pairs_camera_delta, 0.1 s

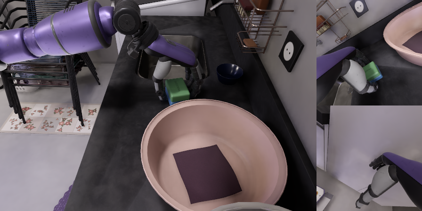R -399 824 109, 1 71 70, 100 3 -5, 168, tips 26 -19 216, 37 182 218, 7 183 220, -22 184 213, -49 181 180. L 76 -46 839, 6 76 64, -98 16 -10, 89, tips 26 -24 218, 37 -139 219, 7 -139 219, -22 -140 213, -48 -144 191. Camera 1508, -1 -71 -70

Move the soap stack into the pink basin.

R: position x=+0 y=+0 z=+0 rotation rx=+0.0 ry=+0.0 rz=+0.0 thumb thumb_x=+0 thumb_y=+0 thumb_z=+0 index index_x=+0 index_y=+0 index_z=+0 middle middle_x=+0 middle_y=+0 middle_z=+0 ring ring_x=+0 ring_y=+0 ring_z=+0 little little_x=+0 little_y=+0 little_z=+0 | L: position x=+0 y=+0 z=+0 grip=-14 thumb thumb_x=+0 thumb_y=-11 thumb_z=+0 index index_x=+0 index_y=+8 index_z=+0 middle middle_x=+0 middle_y=+8 middle_z=+0 ring ring_x=+0 ring_y=+8 ring_z=+0 little little_x=+0 little_y=+7 little_z=+0
